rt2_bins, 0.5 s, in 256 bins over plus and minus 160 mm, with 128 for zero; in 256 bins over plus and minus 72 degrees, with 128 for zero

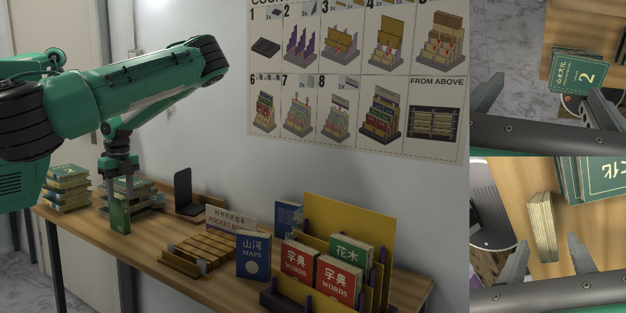R 408 55 899, -2 2 -100, 100 0 -2, 50. L 442 491 1095, 1 0 -100, 0 -100 0, 110. Base. Camera -147 -945 1283, 70 67 -24, 69 -73 -1

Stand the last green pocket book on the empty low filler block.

0 127 128 119 127 128 128 139 128 128 128 128 128 128 0 128 128 128
